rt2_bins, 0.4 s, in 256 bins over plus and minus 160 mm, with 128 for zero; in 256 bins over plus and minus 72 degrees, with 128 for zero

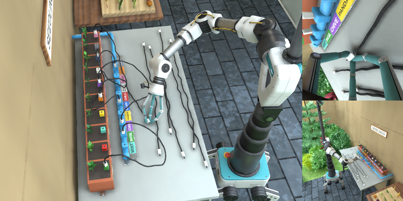R 576 -24 811, 24 66 -71, -79 -29 -54, 7, tips 0 -14 198, -3 5 194, -8 5 197. Base. Camera 569 1016 2294, 0 -62 -78, -100 0 0

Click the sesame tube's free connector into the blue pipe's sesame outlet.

0 128 129 156 128 128 128 197 128 126 130 131 130 131 126 130 130 128 128 128
